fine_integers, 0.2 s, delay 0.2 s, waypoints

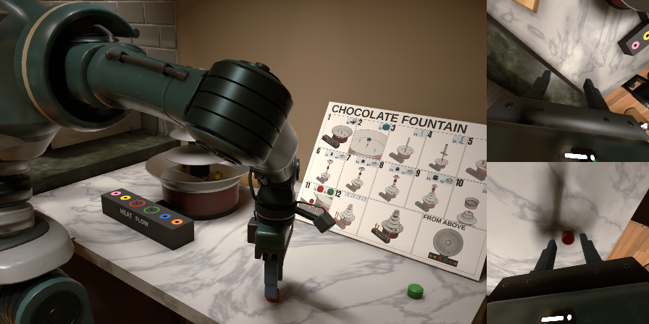R 242 -422 34, -1 -1 -100, -90 -44 1, 45. L 408 280 212, 4 -8 -100, -86 -50 1, 64. Base. Camera -318 -813 487, 73 60 -32, 64 -77 1
24167,-42157,3408,26505,-16615,-14,4535,40844,27983,21193,26785,-15423,1084,6389,0,0,0

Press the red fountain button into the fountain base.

24179,-42148,1759,26604,-16685,-88,3513,40902,27995,21231,26802,-15444,1078,6389,-4,1,-1
